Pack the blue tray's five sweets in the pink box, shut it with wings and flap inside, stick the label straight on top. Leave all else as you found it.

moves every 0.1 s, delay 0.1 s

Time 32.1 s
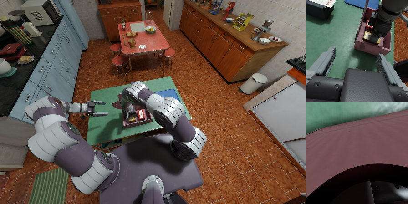C556 R451705348500600500597500525061e480589322 L407671351575558532539500408094e395586300

hold
R501497499
R501487499
R503474499
R509464500500496500500
R518461502500491500497
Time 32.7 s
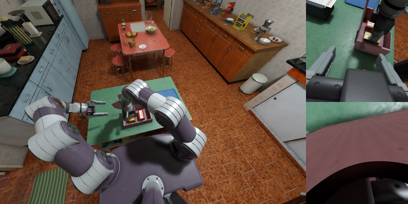C556 R451700348500600500597500525061e482584321 L407671351576558531539500408094e395586300

R536473506500483500500
R553489509500475500500
R562498512500470500500
R565501513500468499500
R566501512500468499500
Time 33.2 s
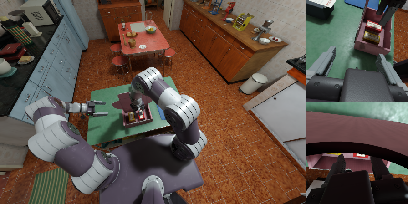C556 R472688352499600500582501557058e495570323 L407671351576557531539500408094e395586300

R566501511501468499500
R566501511501468499500
R566502512501468499500
R566502512501468499500
R566501512501468498500
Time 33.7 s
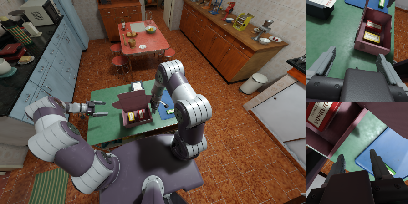C556 R506689358499600500535500594058e516567331 L406671351576557532539500408094e395586300

R566501511501468498500
R563502510500470499500
R549501508500476499500
R534500506501484499500
R517500502501492499500
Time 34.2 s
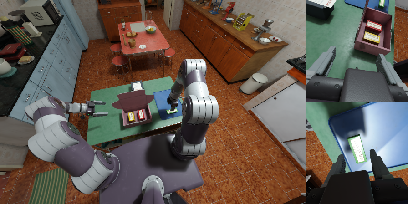C556 R538690363499600500482500598058e537568334 L406671351575558532539500408094e395586300

R506500500500497499500
hold
hold
R500510499
R500522499
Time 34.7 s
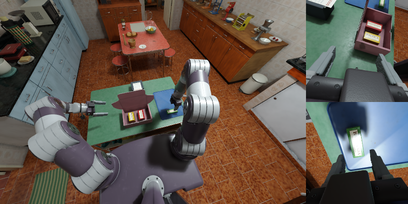C556 R542690364499600500474500597058e540569335 L406671351575558531539500408094e395586300

R499533499500500499500
R499539500
R499534500
R500524499501500500500
R501514499
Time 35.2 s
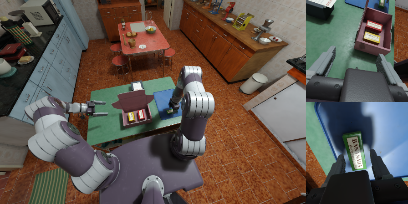C556 R542707364500600499474501597058e539583341 L406671351575558532539500408094e395586300

R501506499501500500479
hold
hold
hold
R500498499
R501491499500500500495
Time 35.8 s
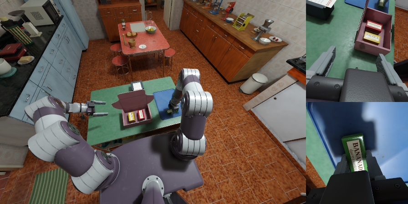C556 R542711364500600500474500597040e539586343 L406671351575558531539500408094e395586300

R500483499
R494475497500504500500
R486469496500509500500
R471471493500520500500
R456477491499530501500
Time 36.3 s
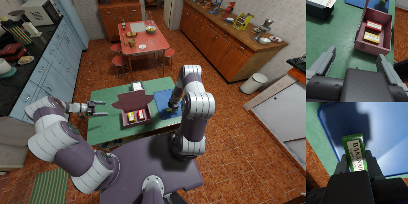C556 R539701364501600501481499598040e537577339 L406671351575558531539500408094e395586300

R447481489499535501500
R443482489500537501500
R442483489500538501500
R442484489499539501500
R442487491499539502500
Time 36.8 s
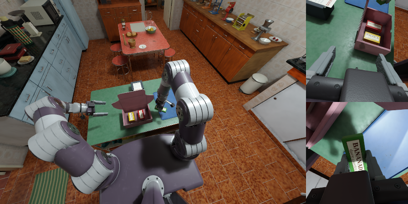C556 R511690359501600501543498590040e518568332 L406671351575558531539500408094e395586300

R441491493500538502500
R440495495500538501500
R444498496499536501500
R456499497500528502500
R471500498500518502500
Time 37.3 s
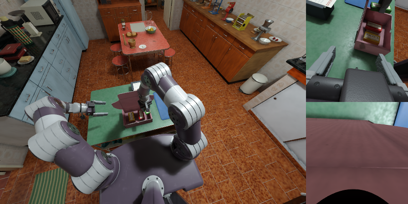C556 R480686357502600500591499541040e500569326 L406671351575558532539500408094e395586300

R487500499500509501500
hold
R501499499
hold
R501500499
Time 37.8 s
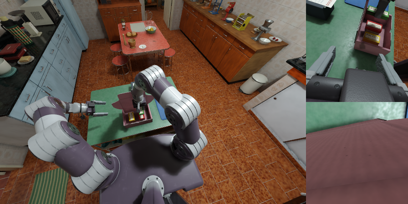C556 R472686356500600500597500525040e496570325 L406671351575558532539500408094e395586300

R501507499
R501515499
R501523498
R501528499
R502523499
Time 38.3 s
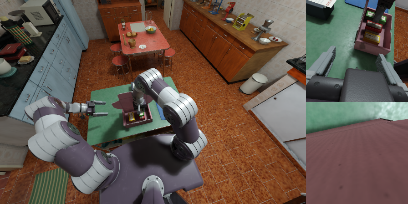C556 R472695356501600500597499525040e494575327 L406671351575558532539500408094e395586300

R502514499
R501507499
R501503499500500500515
R501500499
hold
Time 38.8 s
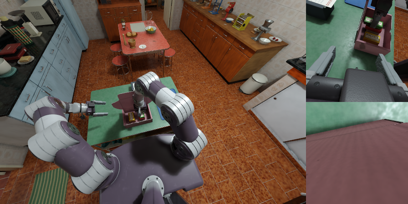C556 R472701356500600500597499525054e493581329 L407671351575558532539500408094e395586300

hold
R501497499
R501487499
R504475499500500501539
R515470500500501501500
R530471501500502500500
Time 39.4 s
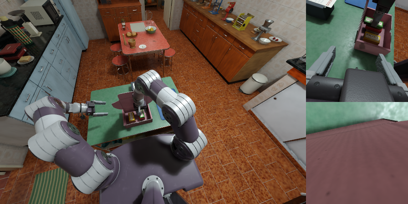C556 R473696356500600500597500525072e494577327 L407671351576558531539500408094e395586300

R547481503500504499500
R560492504500505499500
R565498506502505500500
R562498507505505501500
R548498509511504501500e531493496
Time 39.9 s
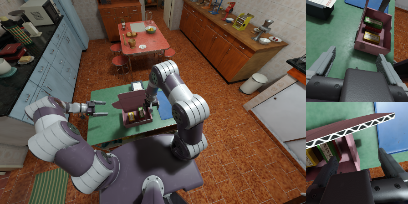C556 R497687358499600502598501518094e511566328 L406671351576558531539500408094e395586300

R532497512516503501500
R523495513518502502500
R521494514518502503500
R520495513518501503500
R517496512518498503500
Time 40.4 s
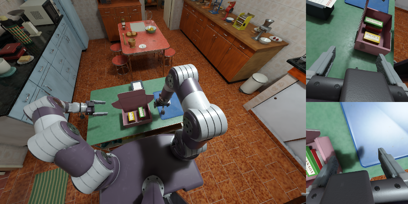C556 R515684364495596528599501513094e525566318 L406669351576557531539500408094e395585300

R516495513518497503500e514516474
R517494514518497502500
R516493515516494502500
R504491513512482504500
R493490511508472505500
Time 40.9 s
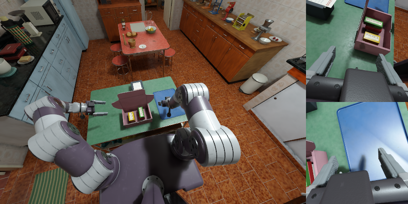C556 R523682371487582556598502520094e532572307 L406670351575558531539500408094e395586300

R488489509507464507500
R486488509507459508500
R485488508507455508500
R485488507507454508500
R486487506506454509500
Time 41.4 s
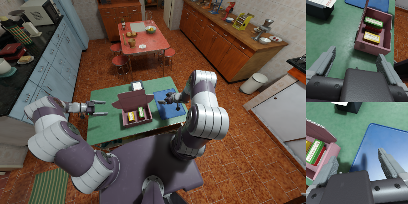C556 R516676377442570542563506578094e544572324 L406670351575558532539500408094e395585300

R488487505506456508500
R491490503506463507500
R494493501504473505500
R496495500502484503500
hold
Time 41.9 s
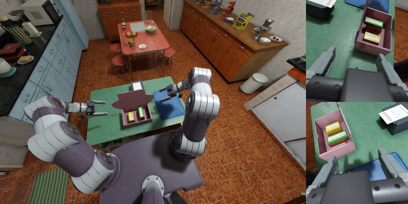C556 R511671378419558495494501600094e548582339 L406670351575558532539500408094e395585300

hold
hold
R499499500500500501500 L501499500501500498500
R492498501499498508500e501510510 L507498506503502492500
R482496503498497516500e500522517 L514496513505504485500
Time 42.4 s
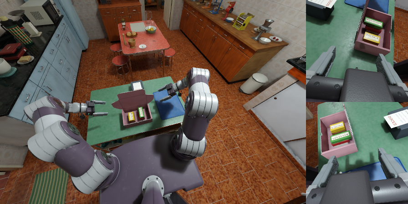C556 R511670379418557491489500599094e548584340 L406670351576557532539500408094e395586300

R472494505496494526500e497542520 L522494521508506476500e498519508
R465491506494493532500 L528492527511507469500
R462491506495493531500 L529493528511507469500
R462493505496495526500 L530495525509506474500
R462494504497497516500e488526505 L531495523505503485500e521542513
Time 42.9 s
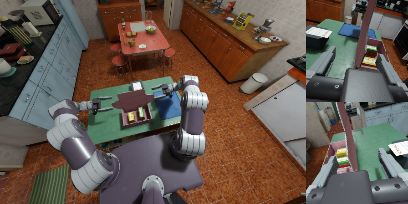C556 R495667382404515478478501598094e545606349 L418667362595515527527499404094e394609310

R464496503499500507500 L531497521502500494500
R472497502500502503500e482508499 L524497516501498498500
R482499502500505501500 L515498510501495499500
R491499501500510500500 L508499504500490500500
R497499498500514500500 L504499499500486500500
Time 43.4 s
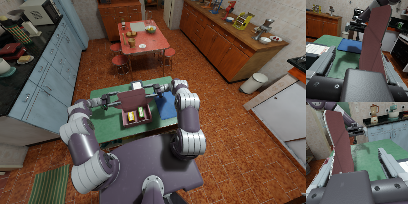C556 R479665384402500478478500598094e535613351 L431665373596500527527500404094e402618315

R499499490500515500500 L505499492500485500500
R499500483500514500500 L509499487500486500500
R499500479500508500500 L512499482500492500500
R496500476500503500500 L517499481
R488500476 L522499484
